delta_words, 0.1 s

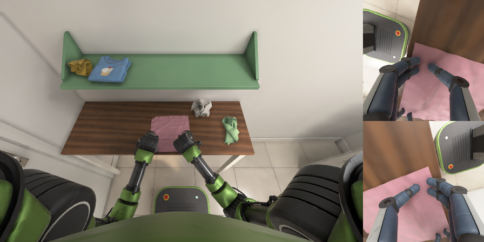R 27 797 304, 0 100 0, -23 0 -97, 13, tips 0 -16 145, 12 14 146, -12 14 146. L -166 797 302, 0 100 1, -24 -1 97, 15, tips 0 17 145, 12 -15 146, -12 -15 146. Base. Camera 1614, 0 85 52, 100 0 0

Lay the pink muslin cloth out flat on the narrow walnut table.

R down 1 near 6 cw 1 open 6t500499500i500503500m500503500 L down 2 near 4 cw 1 close 5t500495498i500503499m500503499 B500500500
